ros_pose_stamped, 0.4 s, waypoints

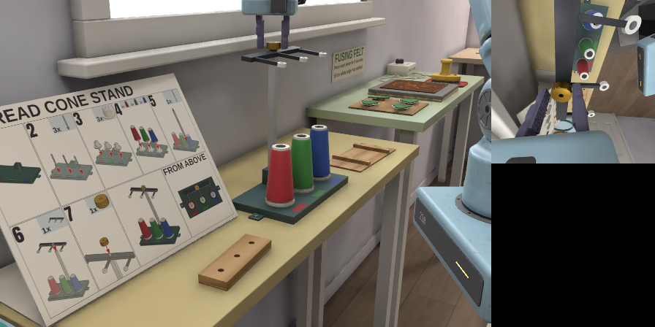R 433 -238 316, 0 0 -100, -97 25 0, 37. Camera 504 806 420, 0 -95 -32, -100 0 -1
pose: {position: {x: 0.4326, y: -0.2381, z: 0.3160}, orientation: {x: -0.613, y: 0.790, z: -0.002, w: 0.000}}
gripper: {position: 0.0368}

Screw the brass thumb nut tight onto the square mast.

pose: {position: {x: 0.4361, y: -0.2492, z: 0.3163}, orientation: {x: -0.872, y: 0.489, z: -0.002, w: 0.001}}
gripper: {position: 0.0338}
